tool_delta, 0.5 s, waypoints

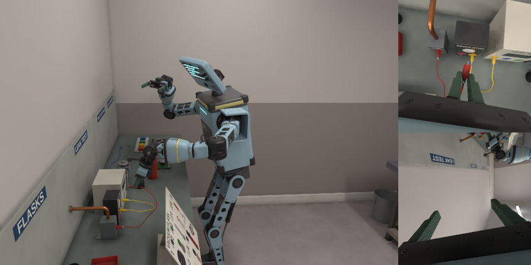R -295 380 1956, -37 7 -93, 93 11 -36, 110. L -298 758 1375, -41 91 0, 1 0 100, 13. Base. Camera 1776, 1 32 95, 100 -2 0

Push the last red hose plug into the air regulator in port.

R500500500 L439499652505501489487 B500500500
